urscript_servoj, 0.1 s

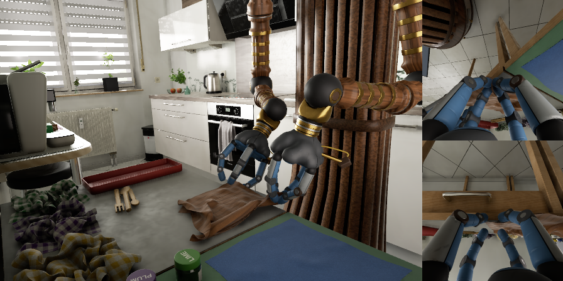R joints -47 -23 -3 110 -40 -60 17, 459 -21 778, 70 -1 -71, 51 71 50, 39, tips 0 -28 179, 30 0 179, 0 31 179, -28 0 179. L joints -30 -20 22 117 21 -83 -90, 461 169 788, 20 -29 -94, 20 95 -25, 3, tips 0 11 177, 11 -2 177, 0 -11 177, -12 3 178. Torso joints 493. Base. Camera 1007 630 1100, -58 -79 -22, -80 60 -5
servoj([-0.8127, -0.3960, -0.0556, 1.9141, -0.6984, -1.0545, 0.2899]) # right
rq_move(204) # right
set_thumb([0.000, -0.028, 0.179]) # right
set_index([0.030, 0.000, 0.179]) # right
set_middle([0.000, 0.031, 0.179]) # right
set_ring([-0.028, 0.000, 0.179]) # right
servoj([-0.5175, -0.3488, 0.3797, 2.0433, 0.3732, -1.4542, -1.5702]) # left
rq_move(251) # left
set_thumb([0.000, 0.011, 0.177]) # left
set_index([0.011, -0.002, 0.177]) # left
set_middle([0.000, -0.011, 0.177]) # left
set_ring([-0.012, 0.003, 0.178]) # left
set_torso([0.493])
set_base([0.000, 0.000, 0.0000])

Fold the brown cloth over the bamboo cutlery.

servoj([-0.8133, -0.4026, -0.0619, 1.9246, -0.7029, -1.0621, 0.2930]) # right
rq_move(215) # right
set_thumb([0.000, -0.024, 0.179]) # right
set_index([0.025, 0.000, 0.179]) # right
set_middle([0.000, 0.026, 0.179]) # right
set_ring([-0.025, 0.000, 0.179]) # right
rq_move(255) # left
set_thumb([0.000, 0.003, 0.173]) # left
set_index([-0.003, 0.000, 0.168]) # left
set_middle([0.000, 0.004, 0.168]) # left
set_ring([0.005, 0.000, 0.168]) # left
set_base([0.000, 0.000, -0.0004])
